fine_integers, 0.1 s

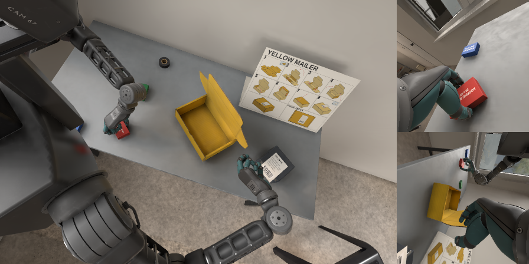R 494 -372 187, 80 39 -47, -44 90 0, 35, tips 15 22 124, 24 72 125, 6 72 125, -10 40 66. L 195 95 17, -1 -12 -99, 99 -11 0, 51, tips 15 -14 125, 24 -80 125, 6 -80 125, -10 -41 64. Base. Camera 163 -304 913, 31 18 -93, 77 -62 14
49438,-37191,18719,-4675,20136,2777,3512,1501,2158,12430,2407,7155,12518,626,7184,12506,-1015,3992,6600,19482,9524,1736,22779,20336,-1423,5130,1471,-1353,12453,2357,-7973,12538,646,-7993,12486,-974,-4059,6387,0,0,0

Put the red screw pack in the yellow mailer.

49434,-37193,18732,-4675,20135,2777,3491,1569,2168,12375,2415,7127,12547,629,7179,12509,-1017,3991,6610,19483,9525,2136,22779,20340,-1412,3630,1671,-3153,12253,2257,-6973,12438,646,-6993,12386,-974,-4059,6087,-11,-9,0
